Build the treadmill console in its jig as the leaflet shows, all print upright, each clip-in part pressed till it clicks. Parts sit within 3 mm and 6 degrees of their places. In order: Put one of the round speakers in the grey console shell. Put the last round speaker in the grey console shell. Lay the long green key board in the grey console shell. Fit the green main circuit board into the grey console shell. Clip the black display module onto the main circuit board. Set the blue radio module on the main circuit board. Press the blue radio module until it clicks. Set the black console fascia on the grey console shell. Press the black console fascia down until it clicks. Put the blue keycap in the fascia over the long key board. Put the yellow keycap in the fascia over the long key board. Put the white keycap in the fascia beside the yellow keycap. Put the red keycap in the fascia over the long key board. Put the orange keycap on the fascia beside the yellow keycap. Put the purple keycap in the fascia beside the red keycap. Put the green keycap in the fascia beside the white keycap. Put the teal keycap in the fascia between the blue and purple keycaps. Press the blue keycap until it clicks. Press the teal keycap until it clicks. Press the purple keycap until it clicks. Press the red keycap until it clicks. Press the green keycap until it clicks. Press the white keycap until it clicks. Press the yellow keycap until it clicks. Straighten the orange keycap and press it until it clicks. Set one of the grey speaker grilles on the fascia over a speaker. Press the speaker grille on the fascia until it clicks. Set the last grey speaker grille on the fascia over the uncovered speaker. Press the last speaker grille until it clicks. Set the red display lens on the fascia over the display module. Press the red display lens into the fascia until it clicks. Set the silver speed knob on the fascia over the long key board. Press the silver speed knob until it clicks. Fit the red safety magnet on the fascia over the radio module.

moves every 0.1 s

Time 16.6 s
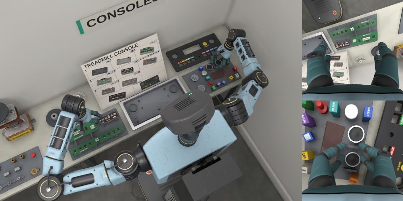C567 R597850457470593477440500580029t519477630i519521630m481526631r481474631e623788394 L428794347500600500402500480112t519566631i519434631m481434631r481566631e414756273

Rt500498501i500504501m500499500r500501500
R500497498m500499500
R500486499r500501500
R500472498m500498500r500502500
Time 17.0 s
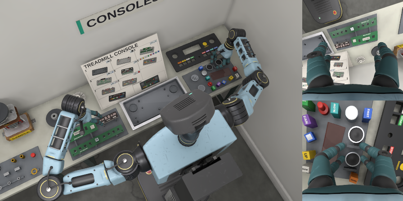C567 R597848457470593477440500580032t519476631i519524631m481527631r481473631e624788394 L428794347500600500402500480112t519566631i519434631m481434631r481566631e414756273

R496459497m500497500
R490455492500499500500r500503500
R473464481500498500500
R455476469500496500500m500497500r500504500
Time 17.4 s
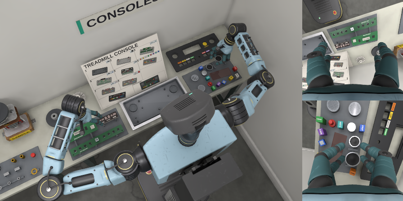C567 R592835454471593478439500579034t519475631i519525631m481527631r481473632e628784393 L429794347500600500402500480112t519566631i519434631m481434631r481566631e414756273

R440489459499495500500m500496499
R434495454499495501500r500504499e501507495
R431498453499495501500r500504499
R431499452499495501500m500496499
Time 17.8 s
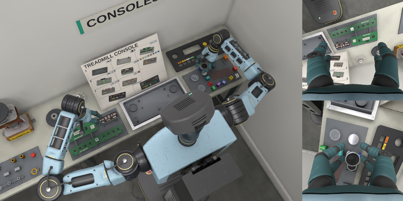C567 R572833441473593476435500576034t519475631i519525631m481526631r481474632e630786390 L428794347500600500402500480112t519566631i519434631m481434631r481566631e414756273

R430499452499494501500m500495499r500505499
R431498453499494501500
R433498455499495502500
R438500458500495502500r500505498
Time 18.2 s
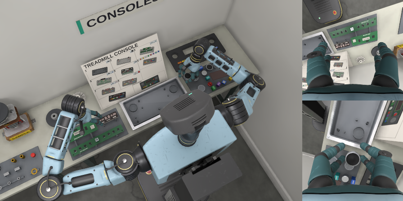C567 R546832423475593474429501571034t519475631i519525631m481526631r481474632e621793392 L428794347500600500402500480112t519566631i519434631m481434631r481566631e414756273

R447508464500496501500r500506498
R458517471500496501500m500494499
R474526482
R487531490
